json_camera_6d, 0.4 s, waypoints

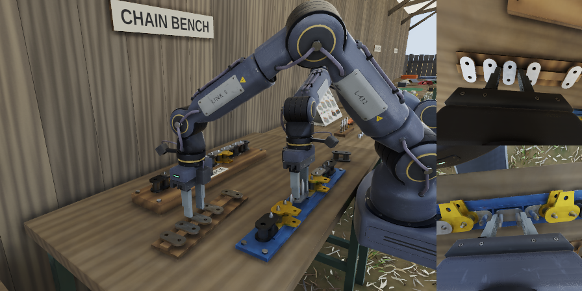R 227 124 785, 6 98 19, -61 19 -77, 48. L -60 157 710, 3 96 29, 55 -26 80, 37. Base. Camera 397, -2 -96 -28
{"right": {"position": [0.227, 0.124, 0.785], "rotation": [0.789, 0.070, -0.611, -0.611, 0.188, -0.769], "gripper": 0.048}, "left": {"position": [-0.060, 0.157, 0.710], "rotation": [-0.838, -0.134, 0.529, 0.545, -0.256, 0.798], "gripper": 0.037}, "base": [0.000, 0.000, 0.000]}

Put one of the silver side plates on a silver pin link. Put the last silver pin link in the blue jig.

{"right": {"position": [0.227, 0.128, 0.787], "rotation": [0.791, 0.064, -0.608, -0.608, 0.187, -0.771], "gripper": 0.038}, "left": {"position": [-0.061, 0.162, 0.714], "rotation": [-0.833, -0.141, 0.535, 0.553, -0.248, 0.795], "gripper": 0.037}, "base": [0.000, 0.000, 0.000]}
